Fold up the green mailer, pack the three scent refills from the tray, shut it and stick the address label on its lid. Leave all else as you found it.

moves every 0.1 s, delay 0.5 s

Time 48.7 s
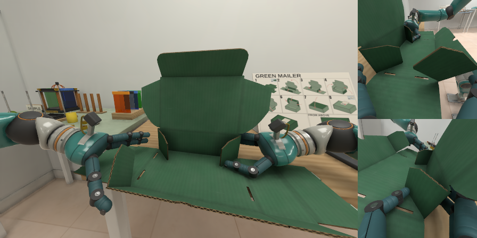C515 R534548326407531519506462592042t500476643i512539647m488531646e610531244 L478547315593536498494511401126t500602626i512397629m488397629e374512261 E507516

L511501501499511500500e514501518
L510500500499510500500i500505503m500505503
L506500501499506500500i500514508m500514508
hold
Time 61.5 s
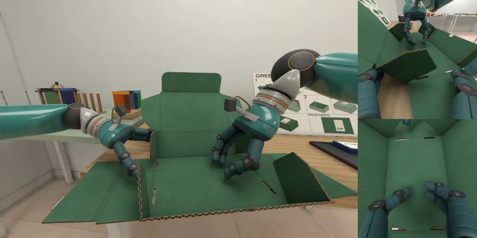C515 R526545314448585496491500600029t500476646i512523647m488523647e611511266 L486545322591536479477502403126t500579644i512422645m488423645e386515277 E507516

R500507500
R500507500
R500508500
hold
R500507498 Li500499500
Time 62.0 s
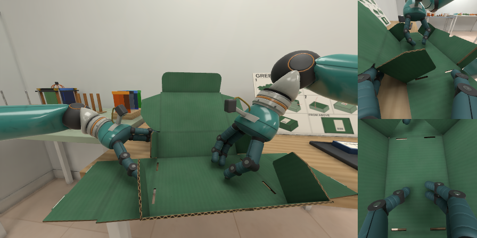C515 R526546314447585496491500600029t500476646i512523647m488523647e611511266 L486545322591536479477502403126t500579644i512423644m488423645e386515277 E507516

Rm500503502
hold
hold
R501507498m500504503 L499500495501501500500t500504498i500496498m500496498
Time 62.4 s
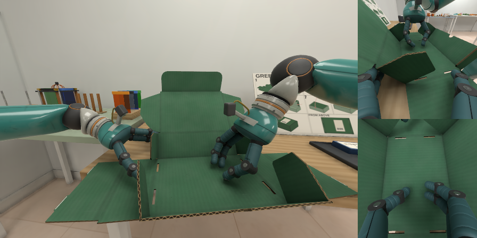C515 R526548314447585497491498600028t500476646i512523647m488521645e610512266 L486546322591536479477502403126t500579644i512422644m488423645e386515277 E507516

R501508498 L499501489501502500500t500513491i500486490m500487491
L499502488502501500500t500520484i500475482m500479486
R501509498m500505504 L500503490502500499500t500519484i500473479m500479486
L501503491502499499500i500484488
Rm500506504 L503503490502498500500
Rm500507504 L503502490502498500500i500499499
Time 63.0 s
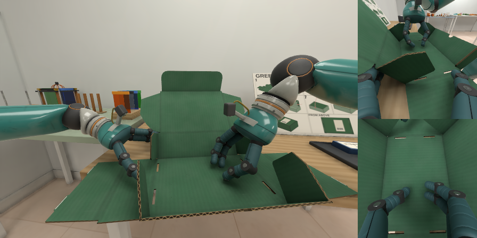C515 R526548314447585497491498600028t500476646i512523647m488521645e611512265 L485546321591536479477502403126t500579643i512421644m488422644e385515276 E507516

R500509498 L503502490502498499500
Rm500508504 L503503491502498500500i500501501
Rm500509504 L504503492501498500500i500501501
L504503492502496499500i500502501
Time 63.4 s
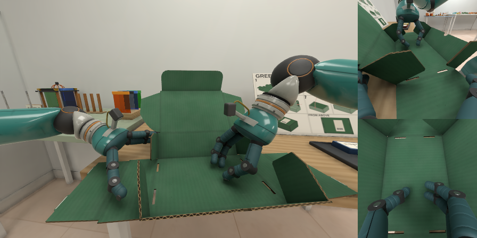C515 R526548314447585498491497600028t500476646i512523647m488521645e611512265 L485547316591535480476505403126t500600627i512396627m488399630e383515273 E507516

Rm500510504 L504503493504494499500i500503502
R500508498 L506504495505491500500
Rm500511504 L509505497505488500500
Rm500511504 L509504499504488500500
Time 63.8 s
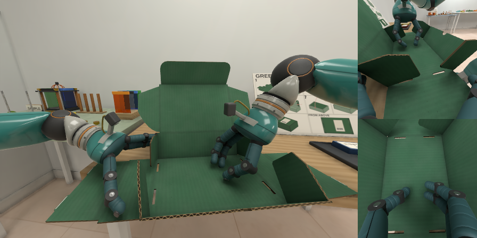C515 R526548314447585498491497600028t500476646i512523647m488520646e611512265 L486548312592536484480508402126t500601626i512395626m488398629e381516269 E507516

L508501500502489500500e495493499
Rm500512504 L507496500498492499500e496489505
L505492500493495499500e497488508
Rm500513504 L504489501491497499500
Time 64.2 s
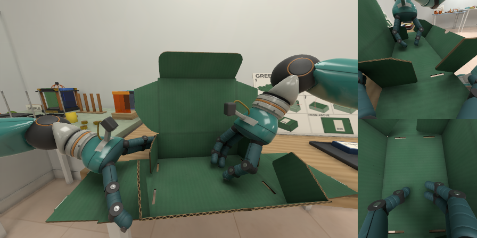C515 R526547314447585497491497600028t500476646i512523647m488521646e611512266 L488549310593536495490513401126t500601626i512399629m488398629e378516264 E507516

L505488502491498499500i500498498
L504492502
Rm500513504 L502496502498500500500
Rm500514504
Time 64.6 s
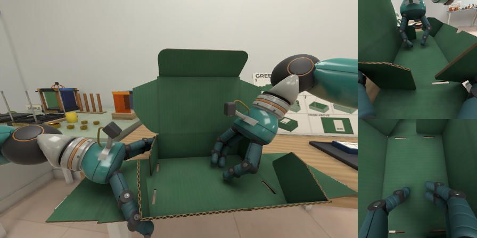C515 R526547314447585497491498600028t500476646i512523647m488521646e611512266 L492549309593535511506515401126t500601626i512399629m488398629e376514263 E507516

L502499502i500499499m500505503
Li500499500m500513508
Rm500515504 Li500500501m500513508
Li500501500m500512508
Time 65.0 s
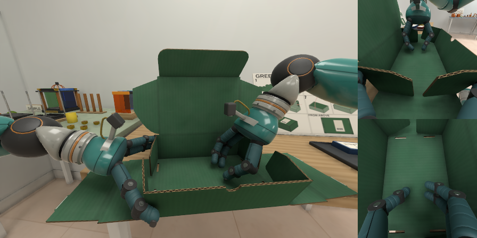C515 R526548314447585497491498600029t500476646i512523647m488521646e611512266 L493546309593535510509504401126t500602625i512399629m488398629e376510266 E507516

R500509499 Lt500498502i500504503m500498499
Rm500516504 Lt500495504i500505503m500499499
Lt500492506i500504503m500503501
Rm500516503 Li500502502
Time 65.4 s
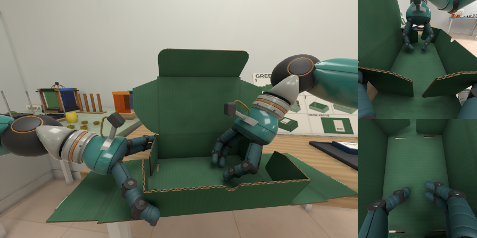C515 R526548314447585497491498600029t500476646i512523647m488522646e611512266 L493546309593535510509503400126t500602625i512397628m488403632e376510266 E507516

Lt500495504
hold
Rm500516504 Lt500498502i500503502
hold
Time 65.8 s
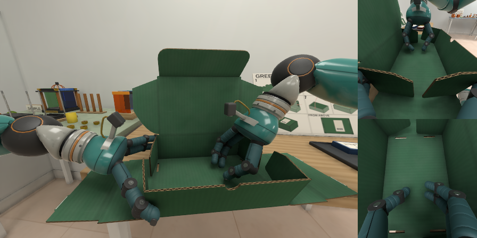C515 R526548314447585497491498600029t500476646i512523647m488522646e611512265 L493545309593535510509504400126t500602626i512399630m488406634e376510266 E507516

Rm500516504
Lt500496504m500503502
hold
L501500503
Rm500517504 L501500505
L501501508500502500500
L500501511500504500500
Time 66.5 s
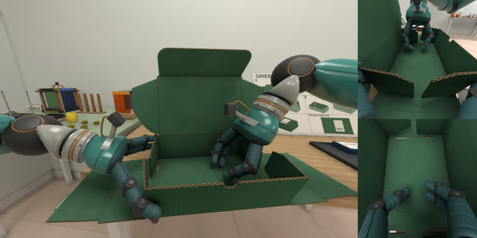C515 R526548314447585497491498600029t500476646i512523647m488523646e611512265 L493545309593536509509504400126t500599628i512401631m488408635e376510266 E507516

L500501512500504501500t500496503i500502502m500504502
Rm500515504 L500501513500505501500i500503502
Rm500513504 L500501513500505500500
Rm500511504 L500500513500506500500
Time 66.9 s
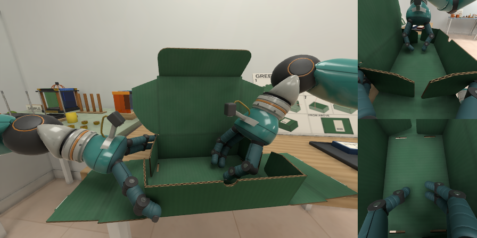C515 R526548314447585497491498600029t500476646i512523647m488523646e611512265 L493545309593535509508503400126t500599629i512401631m488409635e376511266 E507516

Rm500509504 L500500512501507500500
Rm500507503 L500500511501506500500
R499509498m500505503 L500500509500505500500
Rm500503502 L500500506500504500500
